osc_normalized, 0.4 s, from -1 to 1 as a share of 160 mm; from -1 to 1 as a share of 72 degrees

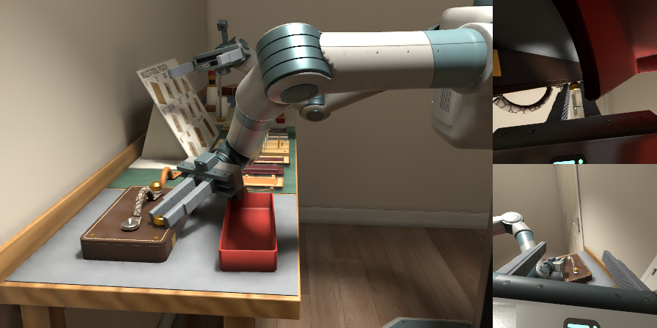R 711 -16 282, 24 97 -7, 93 -25 -26, 128. L 695 376 54, 46 84 -30, -88 48 0, 23. Base. Camera 456 1162 398, 11 -95 -29, -99 -11 0

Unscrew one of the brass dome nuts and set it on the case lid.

[0.000, 0.000, 0.000, 0.000, 0.000, 0.000, -1.00, 0.005, 0.006, 0.056, 0.000, 0.000, 0.000, 1.00, 0.000, 0.000, 0.000]
